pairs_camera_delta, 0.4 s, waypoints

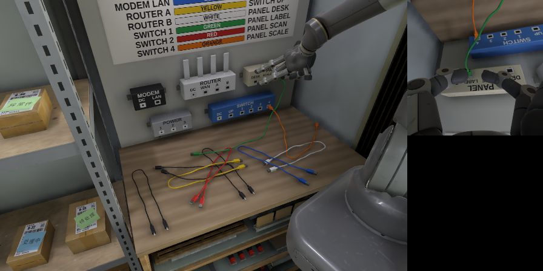R 352 -245 1063, -9 35 93, -99 6 -12, 21, tips 0 -24 158, 30 125 157, 0 21 160, -30 125 157. Base. Camera 711, -4 -81 -59

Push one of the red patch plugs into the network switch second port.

position x=-44 y=+51 z=-27 rotation rx=-2.7 ry=+21.4 rz=+16.1 grip=-1 thumb thumb_x=+0 thumb_y=+0 thumb_z=+0 index index_x=+0 index_y=+0 index_z=+0 middle middle_x=+0 middle_y=+0 middle_z=+0 ring ring_x=+0 ring_y=+0 ring_z=+0 | base forward=+0 left=+0 turn_left=+0.0
